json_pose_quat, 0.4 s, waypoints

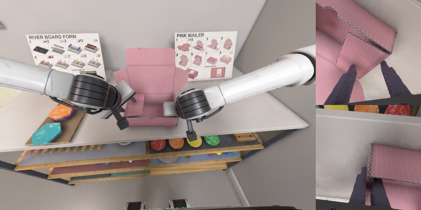R 476 -102 33, 59 -2 -81, 3 100 -1, 9. L 487 117 83, 62 -4 -78, -49 76 -43, 56. Base. Camera 150 -4 421, 70 -3 -72, -4 -100 0
{"right": {"position": [0.476, -0.102, 0.033], "rotation": [0.312, 0.014, 0.950, -0.008], "gripper": 0.009}, "left": {"position": [0.487, 0.117, 0.083], "rotation": [0.304, -0.322, 0.887, -0.131], "gripper": 0.056}, "base": [0.000, 0.000, 0.000]}

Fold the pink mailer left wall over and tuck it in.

{"right": {"position": [0.476, -0.101, 0.029], "rotation": [0.308, 0.015, 0.951, -0.008], "gripper": 0.005}, "left": {"position": [0.488, 0.110, 0.070], "rotation": [0.316, -0.182, 0.927, -0.087]}}
